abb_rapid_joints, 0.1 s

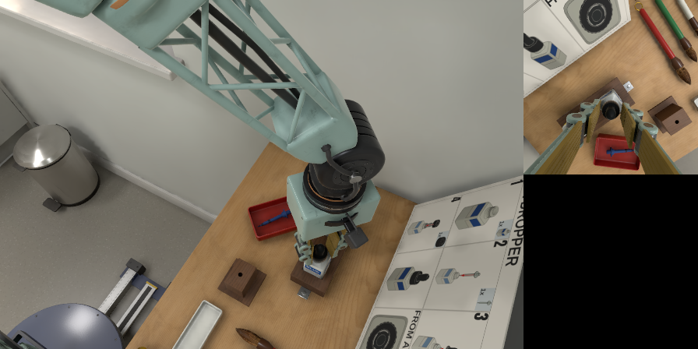R joints -41 53 92 0 35 -96, 674 559 966, 0 0 -100, -69 -73 0, 41. Torso joints 285. Camera 749 260 1689, -31 46 -83, 87 49 -4
MoveAbsJ [-40.9,53.3,92.0,-0.1,34.7,-95.7], vmax, fine, tool0;
g_MoveTo 41.1;
Set_torso [284.6];

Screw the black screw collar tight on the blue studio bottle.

MoveAbsJ [-40.9,53.3,92.0,-0.1,34.7,-115.7], vmax, fine, tool0;
